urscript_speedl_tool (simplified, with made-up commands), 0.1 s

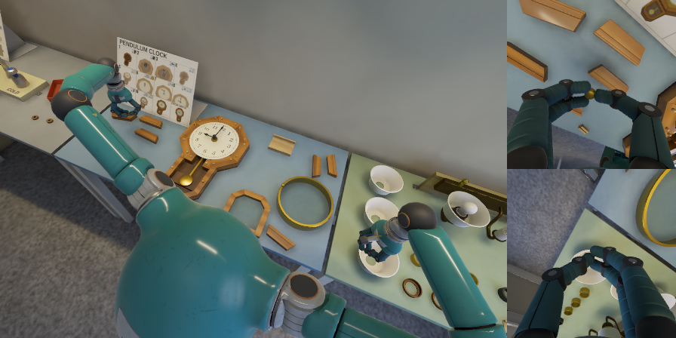R 397 707 211, -1 100 0, -23 0 97, 0, tips 0 -4 145, 12 6 146, -12 4 147. L -505 789 811, -1 100 0, 99 1 12, 5, tips 0 12 129, 12 -9 130, -12 -11 131. Base. Camera 907, 6 82 57, 100 -7 0

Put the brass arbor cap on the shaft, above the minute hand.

right: speedl(in_tool([0.000, 0.000, 0.000, 0.00, 0.00, 0.00]), a=5)
right: rq_move(255)
right: set_thumb([0.000, 0.000, 0.000])
right: set_index([0.000, 0.000, 0.000])
right: set_middle([0.000, 0.000, 0.000])
left: speedl(in_tool([0.000, 0.000, 0.000, 0.00, 0.00, 0.00]), a=5)
left: rq_move(251)
left: set_thumb([0.000, 0.000, 0.000])
left: set_index([0.000, 0.000, 0.000])
left: set_middle([0.000, 0.000, 0.000])
set_base([-0.037, -0.044, -0.47])
